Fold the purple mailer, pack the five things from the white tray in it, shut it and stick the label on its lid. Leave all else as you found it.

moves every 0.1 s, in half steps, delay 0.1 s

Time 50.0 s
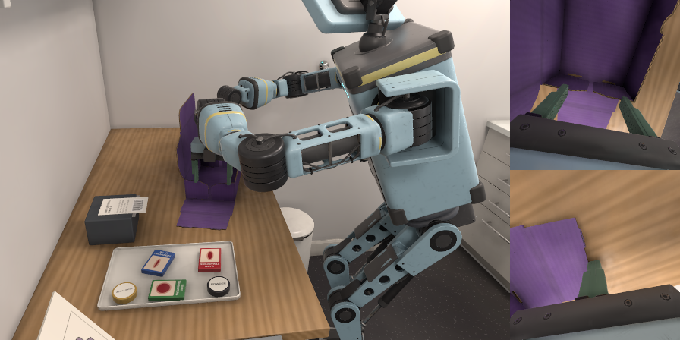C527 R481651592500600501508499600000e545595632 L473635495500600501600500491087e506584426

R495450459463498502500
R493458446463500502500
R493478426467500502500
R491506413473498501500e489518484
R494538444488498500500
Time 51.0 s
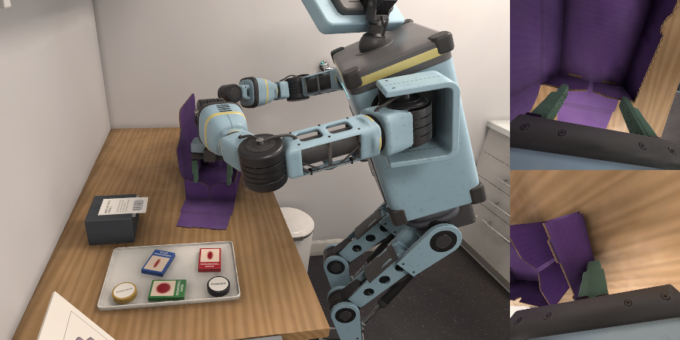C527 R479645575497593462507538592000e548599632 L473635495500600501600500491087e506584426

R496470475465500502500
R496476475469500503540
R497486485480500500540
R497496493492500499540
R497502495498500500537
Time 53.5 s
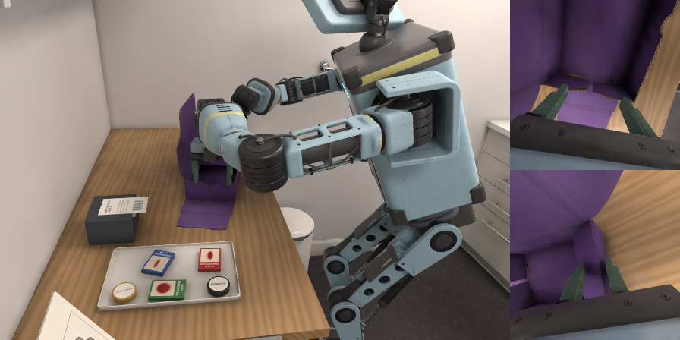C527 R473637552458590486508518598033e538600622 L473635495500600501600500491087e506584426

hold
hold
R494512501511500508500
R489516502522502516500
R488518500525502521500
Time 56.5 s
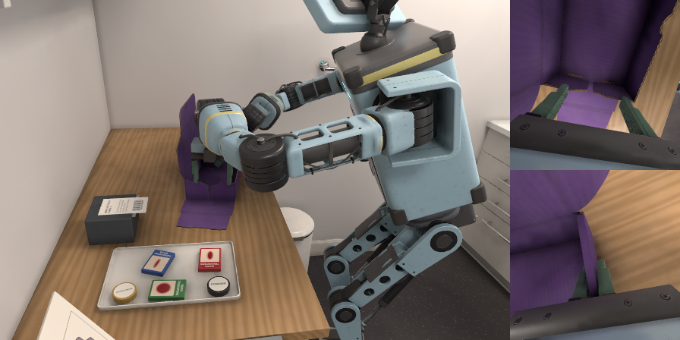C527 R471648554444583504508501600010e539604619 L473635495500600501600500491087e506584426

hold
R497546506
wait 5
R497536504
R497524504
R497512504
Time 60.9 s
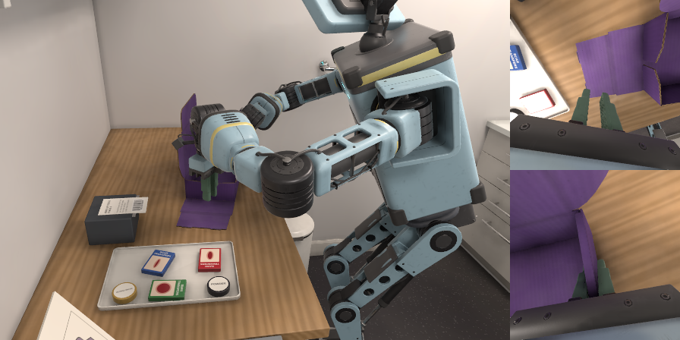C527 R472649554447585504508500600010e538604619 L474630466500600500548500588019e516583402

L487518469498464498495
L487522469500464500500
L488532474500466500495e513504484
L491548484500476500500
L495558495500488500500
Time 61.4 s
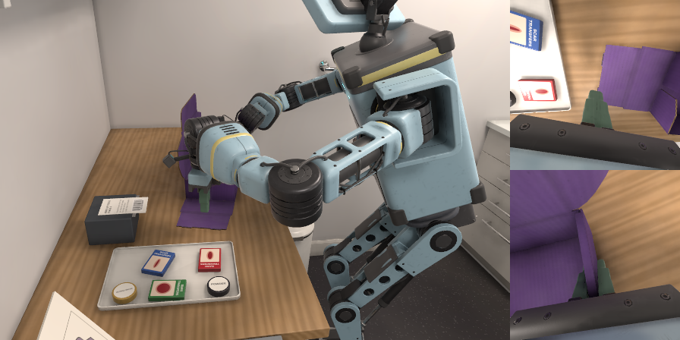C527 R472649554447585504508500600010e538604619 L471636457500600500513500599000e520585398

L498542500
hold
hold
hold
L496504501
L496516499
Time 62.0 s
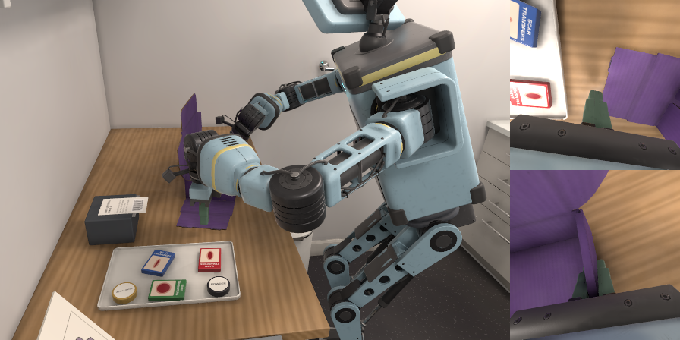C527 R472649554447585504508500600010e538604619 L471644456500600500508500600000e521588398

L496536499500502500500
L498544500
L498536502500502500500
L497522506
L498510512
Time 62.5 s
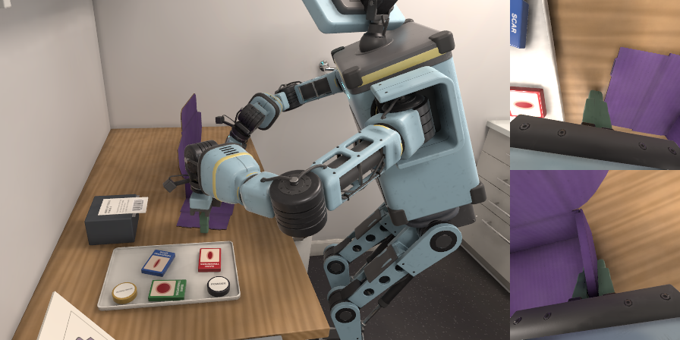C527 R472649554447585504508500600010e538604619 L471651455500600500509500600000e521591399

L499504518
L498504520500500498500
L497504516
L498504512
hold
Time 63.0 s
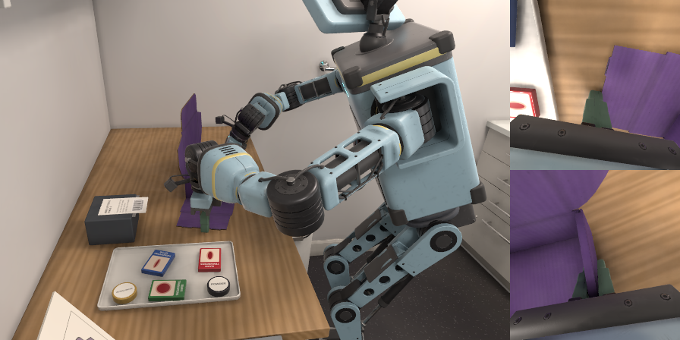C527 R472649554447585504508500600010e538604619 L471652458500600499509501600000e520591400

hold
L498498510
L498490512504502499500
L499470518516502499500
L499454526529500497500
L501450539535500496500
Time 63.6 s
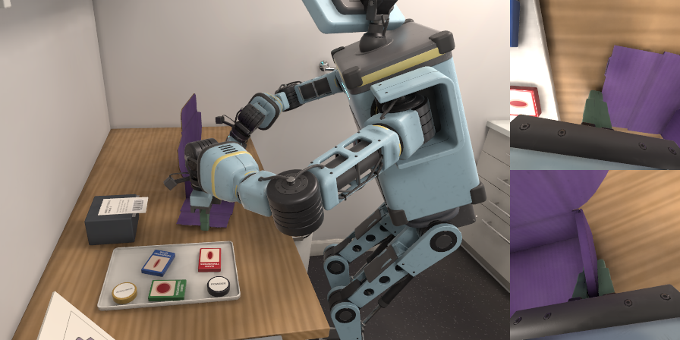C527 R472649554447585504508500600010e538604619 L471649458500600502509498600000e521591399

L503456551535502496500e506494489
L505476574533502496500e497504506
L506504589527502497500e490518521
L504542560511500498500
L499558518500500500500
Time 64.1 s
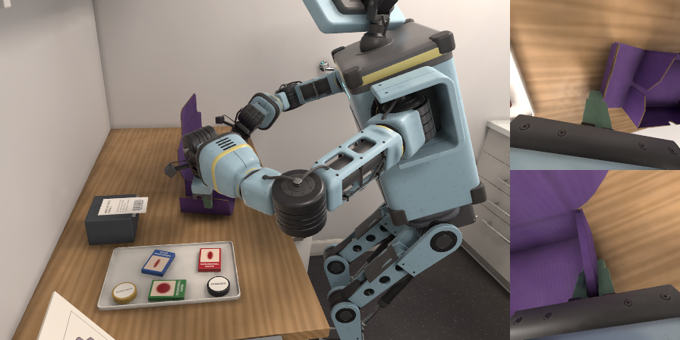C527 R472649554447585504508501600010e538604619 L473640472503596529509471595000e521591399

L499534508510500500500
L498496514527500497500
L498474520533500496500
L500468524535500496500
L499470526533502496500
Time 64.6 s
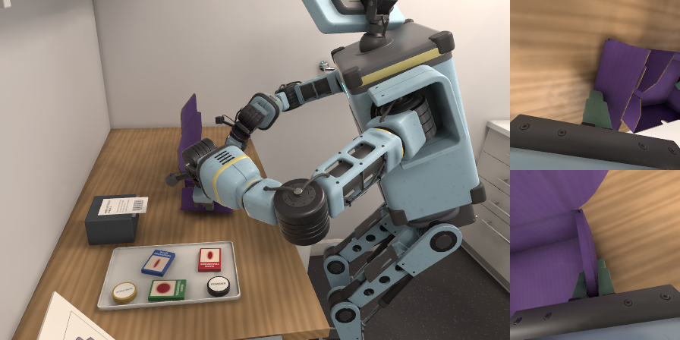C527 R472649554447585504508500600010e538604619 L473644476504590543508457590000e524595398

L500476524531502497540
L499486516521500498540
L499496508508500499540
L499502504502500498537
hold
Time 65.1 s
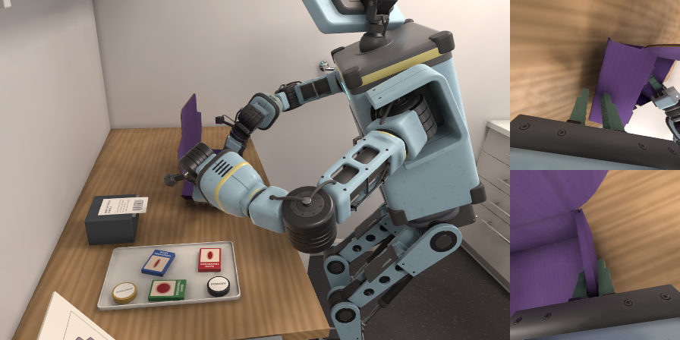C527 R472649554447585504508501600010e538604619 L473638480505579561507439579029e527597396

hold
L499502506500500500500
L497498526509498504500
L497492548517494507500
L496488558517490509500
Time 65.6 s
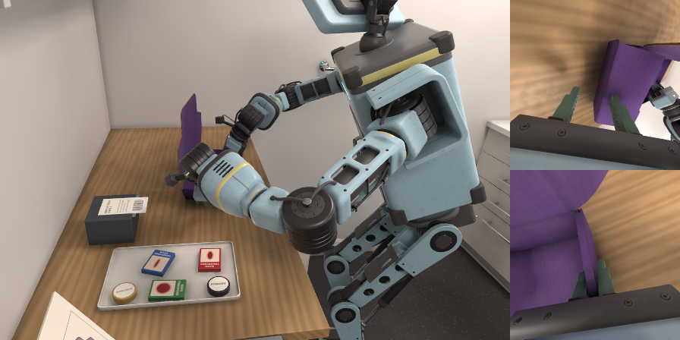C527 R472649554447585504508500600010e538604619 L473638482504577564507436576052e527598396

L495484560510488512500e494506509
L494486558498488514500e483494515
L493492552485488516491
L492502533475488516500
L491510515469488517496
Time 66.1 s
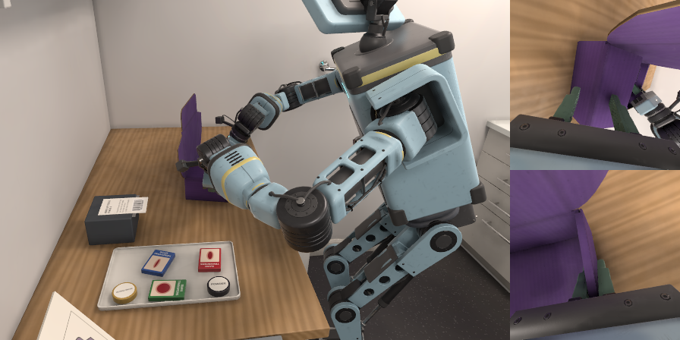C527 R472649554447585504508500600010e538604619 L473634497488574566507435575043e524599400

L491512504467490516500
L489512502467492516496
L490512500467494516500
L487514502467494516497
L490518500465496516500
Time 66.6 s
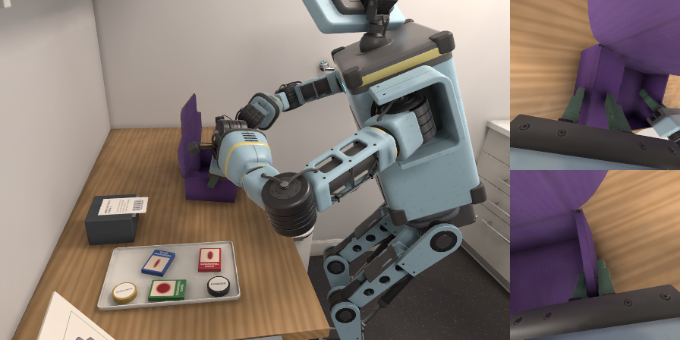C527 R472649554447585504508500600010e538604619 L472635499472586543508458590036e518596407

L490520500467496514500
L492516501480498509500
hold
L496504499498500500500
L496504499
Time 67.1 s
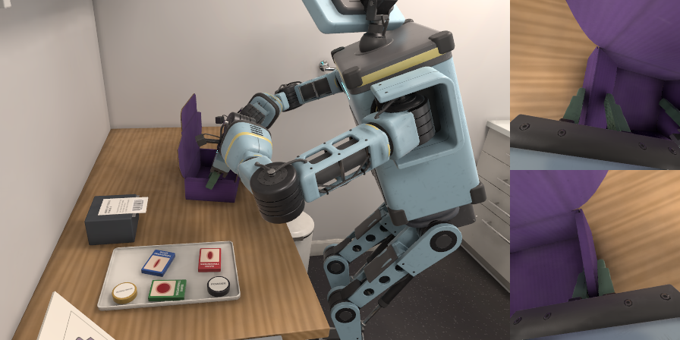C527 R472649554447585504508501600010e538604619 L471638499460590520509482598033e513595415

hold
L496506501498500500500
L492512501490498508500
L490516500484498520500
L487518502479498525500
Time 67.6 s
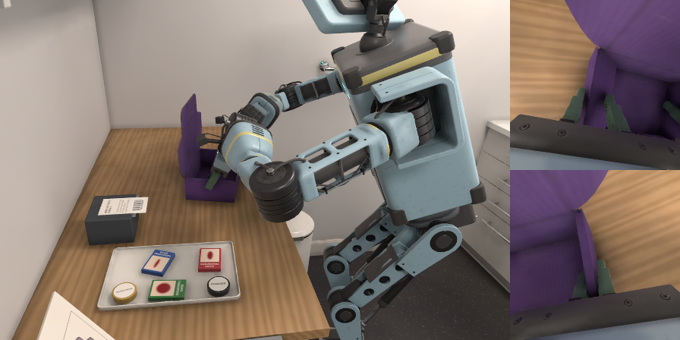C527 R472649554447585504508501600010e538604619 L470639499456589515509488599034e513595416

L487518502480498523500e489500526
L489524502487498514500
L494532501495500505500
L496536499
L498534500500500498489
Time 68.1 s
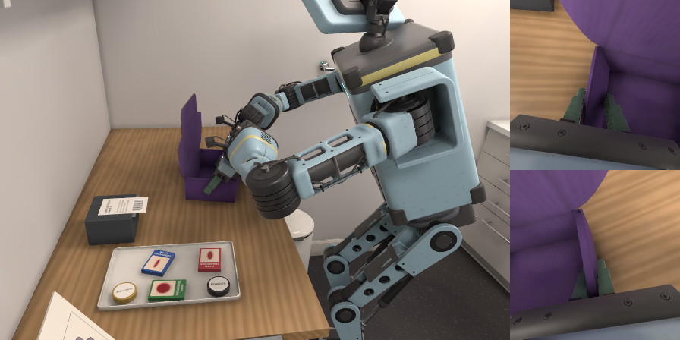C527 R472649554447585504508500600010e538604619 L468644499444583505509500600033e511596421

L497524495
L496514491500500498484
L496512491
L497510493500502498491
L497508491498502498492
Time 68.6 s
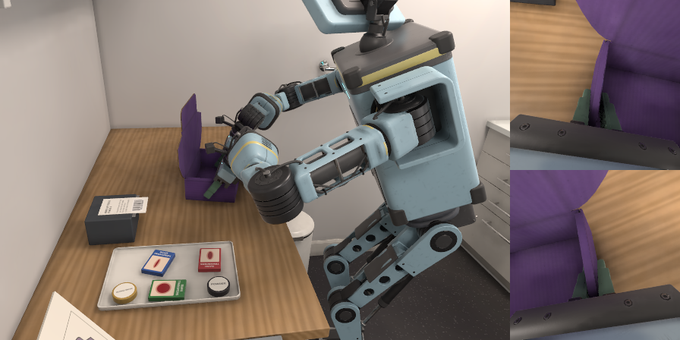C527 R472649554447585504508501600010e538604619 L468647497444583505508500600012e513598419

hold
hold
hold
L496506499500500498495
L496506499500500498495
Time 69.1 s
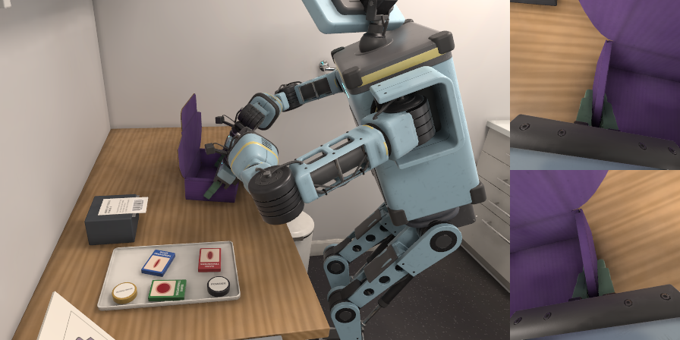C527 R472649554447585504508501600010e538604619 L468647496444583505509500600010e513598419

L498506500500502498500
L498506500502502498514
hold
L496506499502502498496
hold
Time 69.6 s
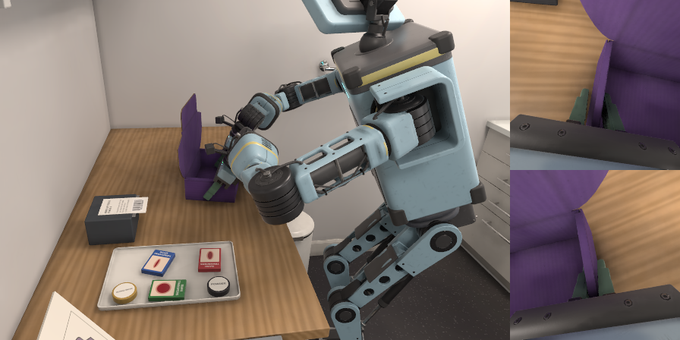C527 R472649554447585504508501600010e538604619 L468647496444583504508500600023e513598419

hold
R496502501500500500500 L496502501500500500497
hold
R494502499
R500504500499500504497
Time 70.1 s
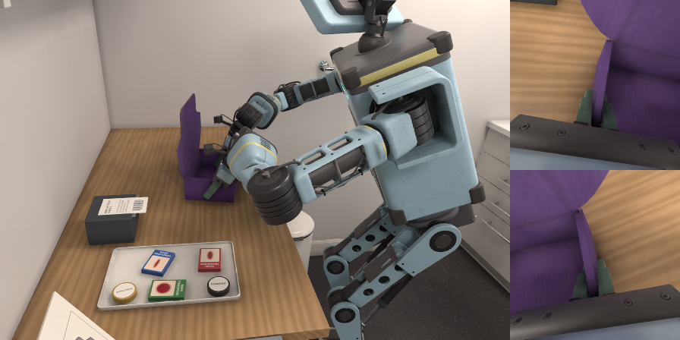C527 R471649554448586504508500600010e538604619 L468648497444583504508500600010e513599419

L502502500
R500506498500500502503
R500512498501500504500
R502526498503498509500 L502504500
R504536501502498511500 L502506500500504500503
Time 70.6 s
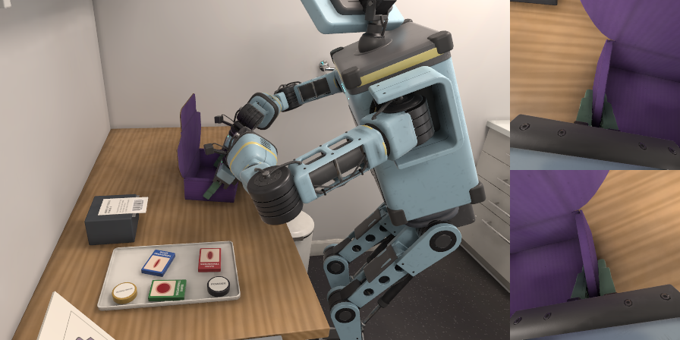C527 R471649554446584504508501600012e538604619 L468648496444583504508500600010e513598419

R506538501
L500506500502502500497
R506538501503500505503
L498506498500502500500
R506536503503500507494
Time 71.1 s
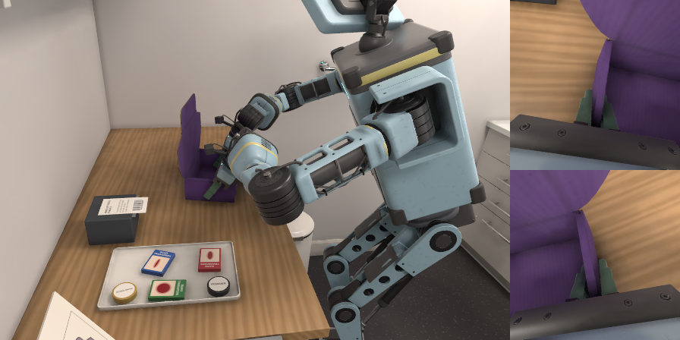C527 R471649554446584503507501600015e539604619 L468648496444583505509500600010e513599419

hold
hold
L500512500
L500518500
L500526500
L500532500
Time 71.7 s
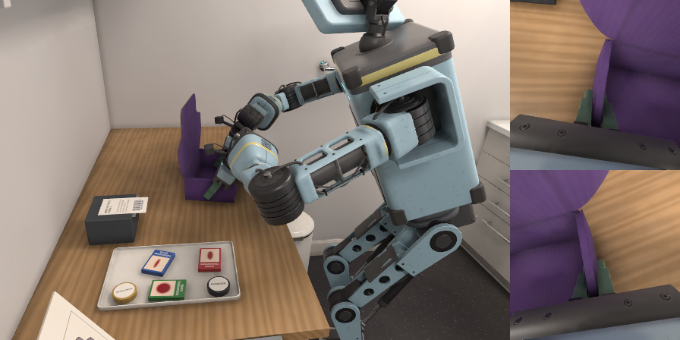C527 R471649554446584504507500600010e538604619 L468648496444583505509500600010e513599419

L500538500
L500542500
hold
hold
hold
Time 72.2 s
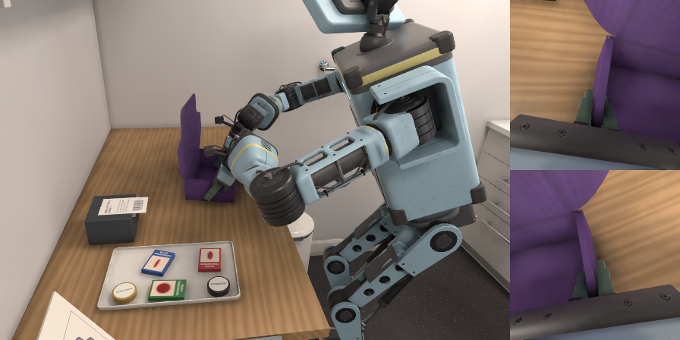C527 R471649554446584504507500600010e538604618 L468649496445584504508500600010e513599419

hold
R502520498 L500520502
R500508498501500508516 L500506502501502504516
R498506498 L500502502
hold
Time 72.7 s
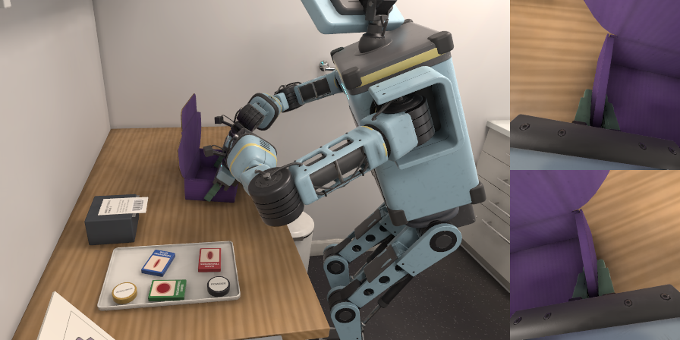C527 R471649554447585504508500600010e538605618 L469649496447584504509500600013e513600419

hold
hold
hold
R504504499 L502500498
R516474499e499488508 L515470497e495484493
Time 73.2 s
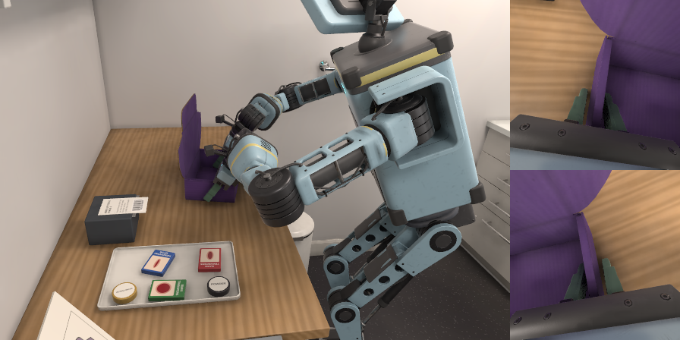C527 R471648554444583504507500600026e539605619 L469649497445583505509500600026e514600419

R529436497502500502504e494474513 L525434496500500502503e492468488
R535402498e489462514 L533406496e488460490
R542396502500500498505e489460514 L534402490e490458488
R555410522498500489500e501458527 L525418462e502460464
R564432542497500481504 L510442431e520462434
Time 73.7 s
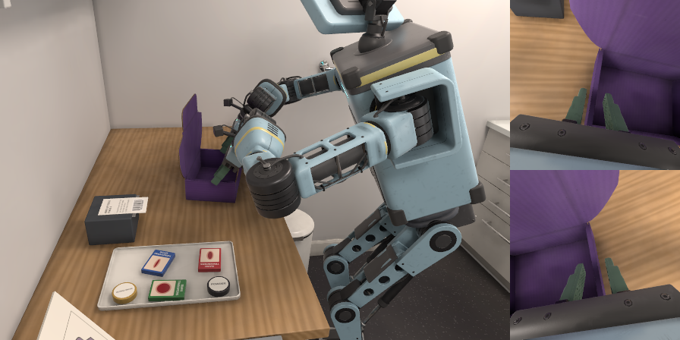C527 R478630554444583504507500600035e537598622 L475631495444583506510500600029e511592416

R557460547500502478500 L495472393
R546480541500502480503 L483492367501498496508
R538492535499500482500 L484502351500494488500
R536494537499500482503 L490500350500490480513e587458398
R536494539499500482500 L501498350502484468500
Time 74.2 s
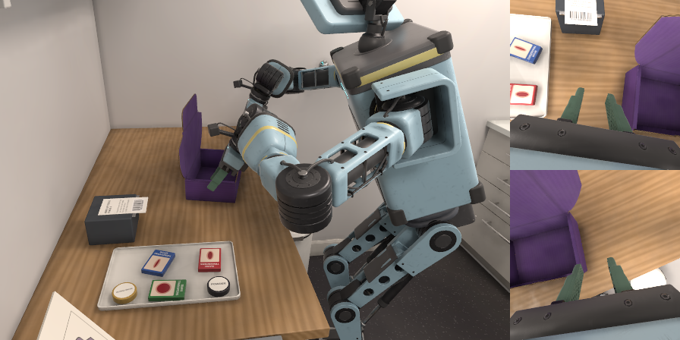C527 R492620564458591503508500600042e542591631 L475623466447585505508499600037e526584390

R536492537499500484503 L508494351502480458514
R534492537499502484500 L514492354503478452500
R532494534499502484500 L516492365503476452511
R531496532499500486500 L518494379502478456500
R526496527498500487500 L514496401501482462500
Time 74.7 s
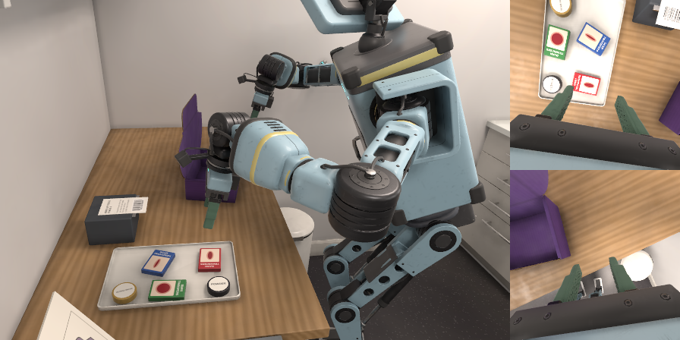C527 R502617574472596502509500600048e550587639 L477621426482598501488497599075e544574375

R514498515 L509498441500490478500
R503500505501500496503 L503500482499496492500
hold
R500502500500500500500
hold
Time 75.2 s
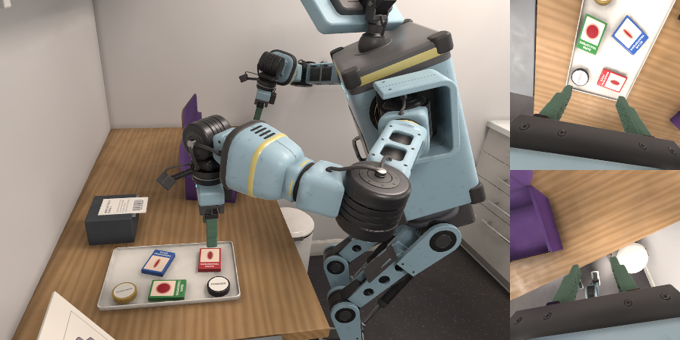C527 R505617578478598502509500600051e553586641 L480620413500600501480499598075e545573374

L500500500
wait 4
R502500500
hold
R502500500
hold
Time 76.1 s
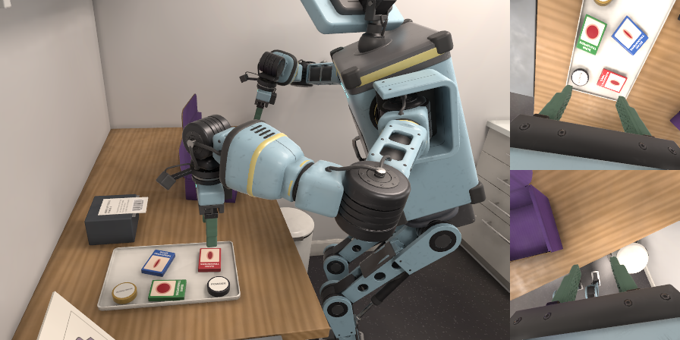C527 R505617578478598502509500600051e553586641 L480620413500600501480499598075e545573374

hold
B501500499
B508503492
B517507482
L494504499 B521509478
B515506485
hold
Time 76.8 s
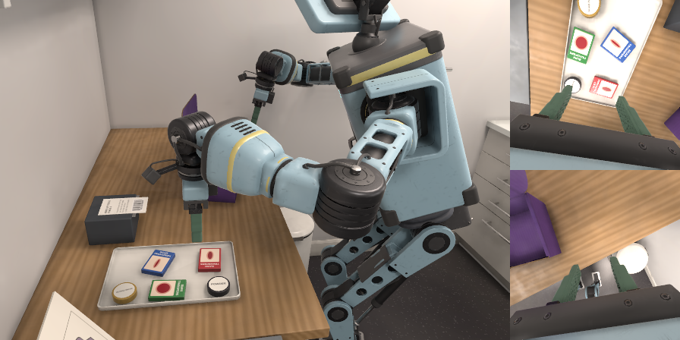C527 R503617580478598503513500599051e553586642 L470620417500600501484499599075e534573375

hold
hold
hold
hold
hold
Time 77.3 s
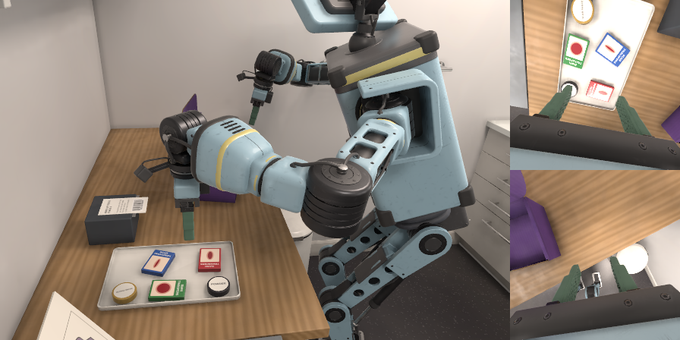C527 R502617581478598503514500599051e553586642 L468620417500600501485499599075e531573375

hold
hold
hold
L507510505502530502500
L514518511503562505500
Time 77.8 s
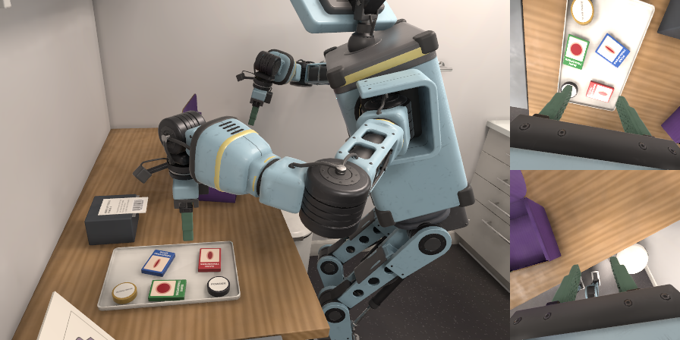C527 R502617581478598503514500599051e553586642 L467620417500600501485499599075e531573375

L518520511503574505500
L518522511503574505497
L518522511503572505500
L516522513503572505500
L516522513505574505500
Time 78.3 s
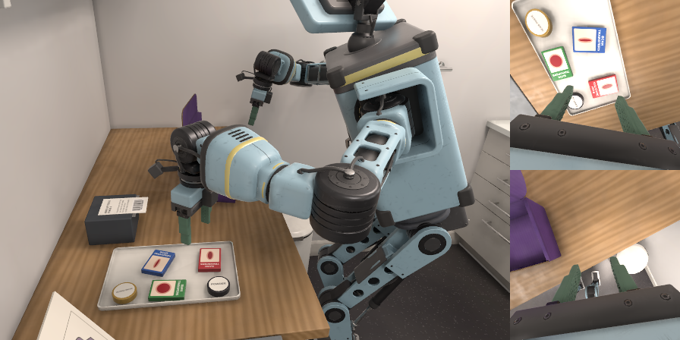C527 R502617581478598503514500599051e552586642 L471625420498600504540497591072e535574373

L518522511505574505500
L518520511503574507500
L518520513503574507500
L518522513503574505500e507494495
L516520511503568505500
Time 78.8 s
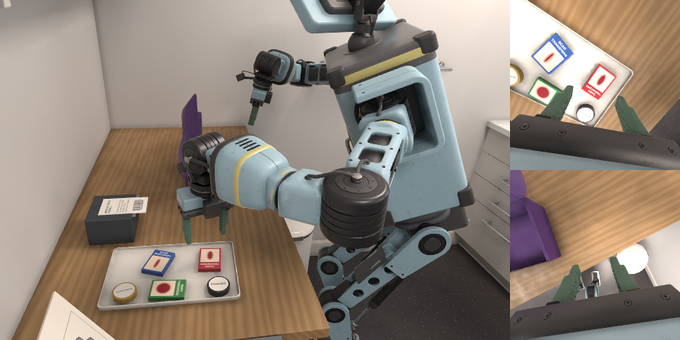C527 R502617581478598503514500599051e552586642 L477631424498599510592499538072e538575372

L509512506504542503500
hold
L500500500500502500500
hold
L500506502
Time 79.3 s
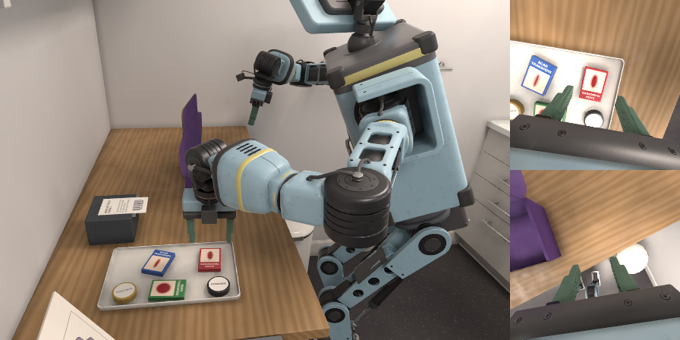C527 R502617581478598503514500599051e552586642 L479634425499599512600500507072e539574371

L491538503500504500500
L485570503500506500500
L487576502500504500500
L496564499
L500536498
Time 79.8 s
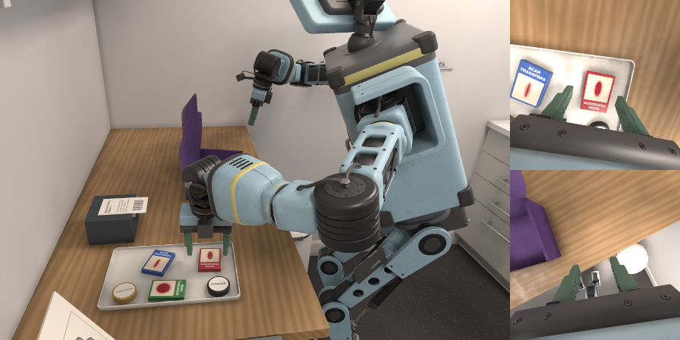C527 R502617581478598503514500599051e552586642 L477644426500599512600500503072e536578373

hold
hold
L500500502500500500467
hold
hold
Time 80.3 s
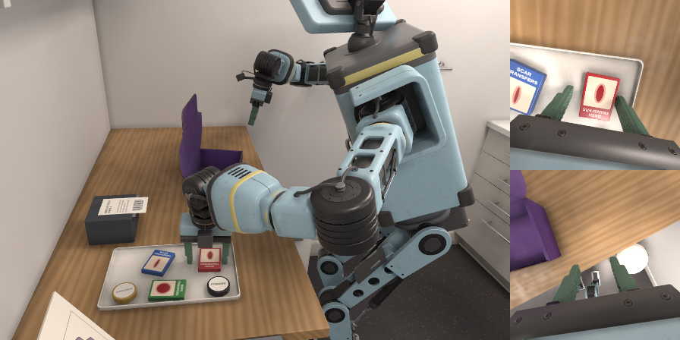C527 R502617581478598503514500599051e552586642 L477650426500599512600500503069e536580373

hold
hold
hold
L500468500500496500500
L500434500500490500500
L499412504500484500500
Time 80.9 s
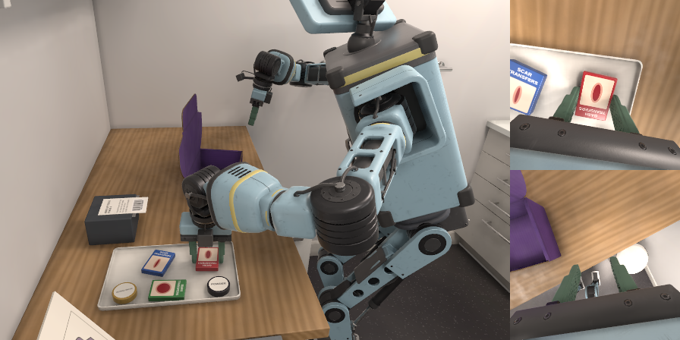C527 R502617581478598503514500599051e552586642 L477650426500599512600500503051e536579373

L498408512500478500500
L497422530500466500500
L495440550500452498500
L493464572500438498500
L491480586500428500500e440508540
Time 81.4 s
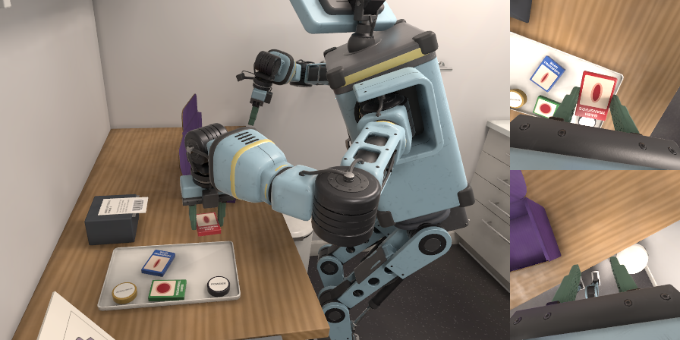C527 R502617581478598503514500599051e552586642 L476627432496599512595500532051e534575374

L491490598500426500500
L491494606500426500500
L492500612500434498500
L493500621502442500500
L493502627502450500500e423516602
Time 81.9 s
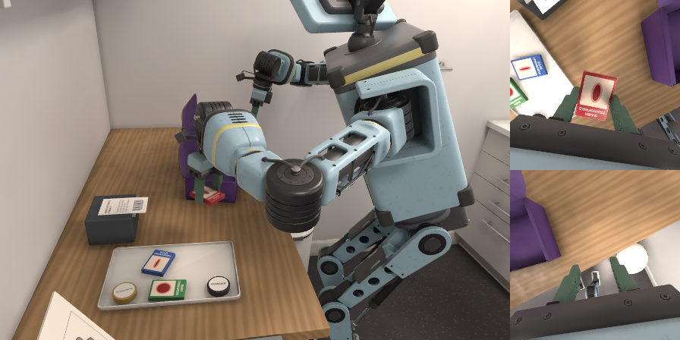C527 R502617581478598503514500599051e552586642 L473624459490599506556500583051e515580389

L497504630500458500500e427512613
L497504630500466500500e438512619
L498506626500470500500e450512619
L497508621502472500500e463510617
L498522611502476500500e475514607
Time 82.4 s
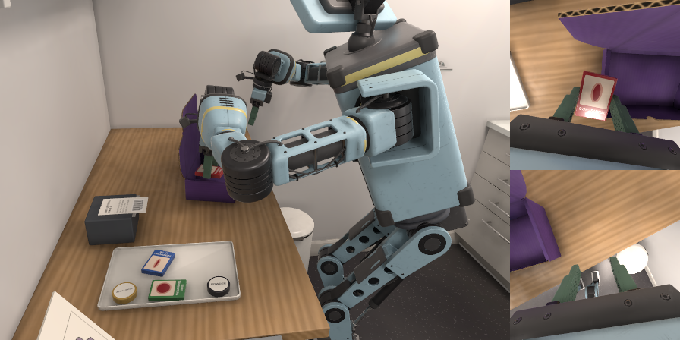C527 R502617581478598503514500599051e552586642 L472625493488599502521500598051e497584419

L500546579502484500500e491522576
L500572545502490502500
L499586516
L500588502
L500570498
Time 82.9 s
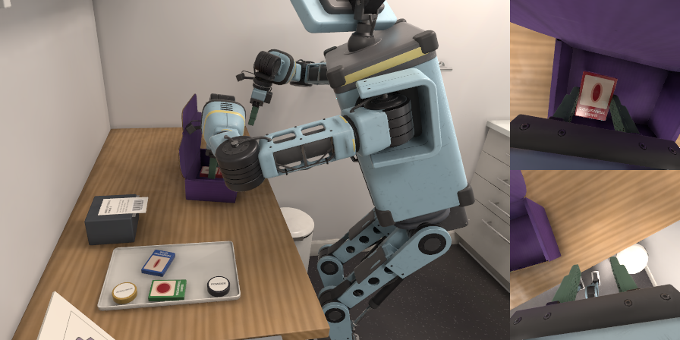C527 R502617581478598503514500599051e553586642 L471639512488599501507500600051e495591437

L500548500500500500514
L500524500500500500507
L500508500
hold
hold
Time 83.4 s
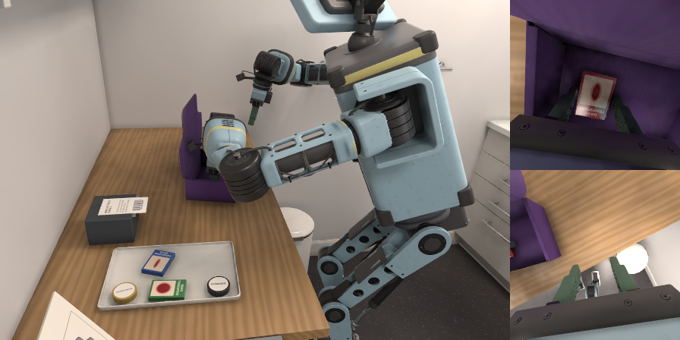C527 R502617581478598503514500599051e553586642 L471650512488599501507500600058e497597437

hold
L500466500
L500432498e486464498
L498408498e482450499
L499406492498498500500
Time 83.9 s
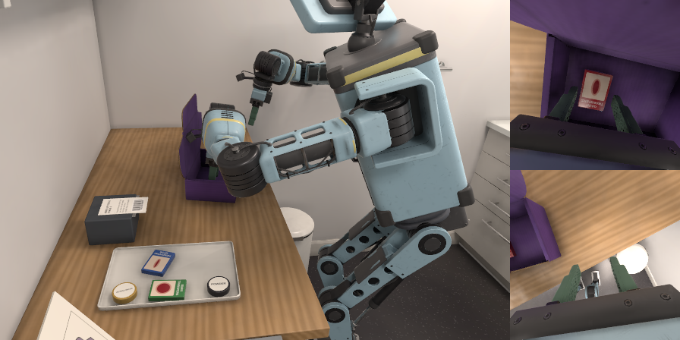C527 R502617581478598503514500599051e553586642 L471641511487599501507500600058e496593437

L500418465500492500500
L500444431500486498500
L502470399500482498500
L501486380500478500500
L502496374500476500500e540492391
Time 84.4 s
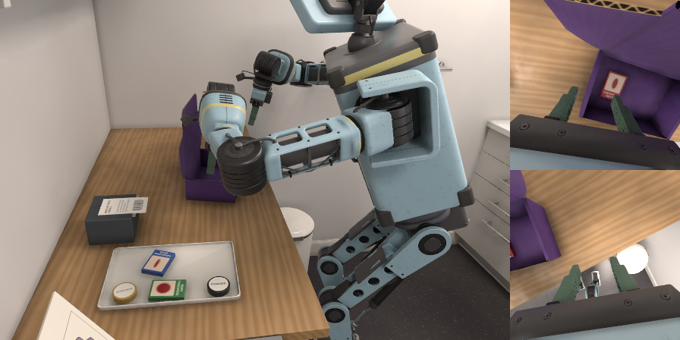C527 R502617581478598503514500599051e552586642 L472624495488599500496499600058e496585425

L501496372498472498500e548488391
L491496368498466498500e553486400
L481500369498460500505e557488409
L466500372500450500500e552486428
L453502378500440500508e545486443
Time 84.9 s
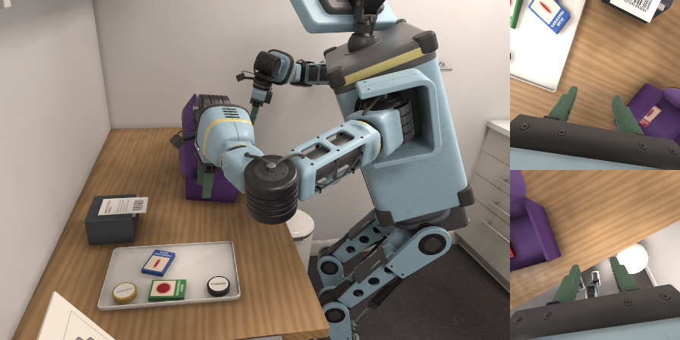C527 R502617581478598503514500599051e553586642 L469624460488599496465500594063e509583397

L442504384500434500500
L433506388500430500503
L430512394498426500500
L434520405498424500500
L452540437500432500500
